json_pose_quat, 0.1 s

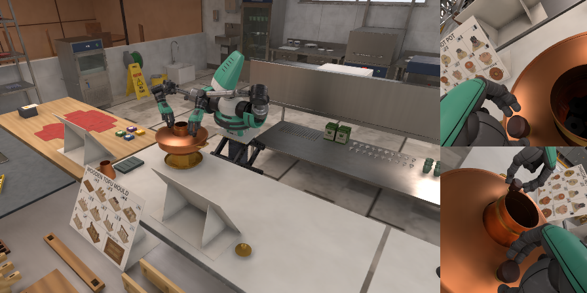R 481 -178 233, 1 -2 -100, 27 96 -1, 37, tips 15 20 124, 24 72 125, 6 73 125, -10 40 66, -21 40 59. L 478 31 234, 0 -1 -100, -96 -28 0, 38, tips 15 -20 125, 23 -73 125, 6 -73 125, -10 -40 66, -22 -39 59. Base. Camera 1579 1115 981, -68 -55 -48, -62 78 0
{"right": {"position": [0.481, -0.178, 0.233], "rotation": [0.006, 0.138, 0.990, -0.008], "gripper": 0.037, "thumb": [0.015, 0.020, 0.124], "index": [0.024, 0.072, 0.125], "middle": [0.006, 0.073, 0.125], "ring": [-0.010, 0.040, 0.066], "little": [-0.021, 0.040, 0.059]}, "left": {"position": [0.478, 0.031, 0.234], "rotation": [0.005, 0.799, -0.601, 0.003], "gripper": 0.038, "thumb": [0.015, -0.020, 0.125], "index": [0.023, -0.073, 0.125], "middle": [0.006, -0.073, 0.125], "ring": [-0.010, -0.040, 0.066], "little": [-0.022, -0.039, 0.059]}, "base": [0.000, 0.000, 0.000]}

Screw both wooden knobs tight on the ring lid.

{"right": {"position": [0.481, -0.177, 0.232], "rotation": [0.003, -0.119, 0.993, -0.001], "thumb": [0.015, 0.021, 0.124]}, "left": {"position": [0.480, 0.032, 0.234], "rotation": [0.000, 0.926, -0.378, 0.002], "ring": [-0.010, -0.041, 0.065]}}
